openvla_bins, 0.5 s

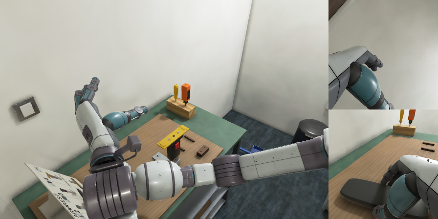R -235 324 1108, -41 54 73, 51 -53 68, 60, tips 22 17 153, 30 96 154, 5 98 154. L -118 -29 592, 32 -49 81, 88 47 -7, 119, tips 21 13 152, 30 -130 154, 6 -130 154. Camera 968, -3 -80 -61

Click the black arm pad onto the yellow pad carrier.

143 74 106 128 104 110 97 127 118 132 128 135 130 128 132 129 128 128 128 128 128 128 255 128 128 128 128 128 128 128 128 128
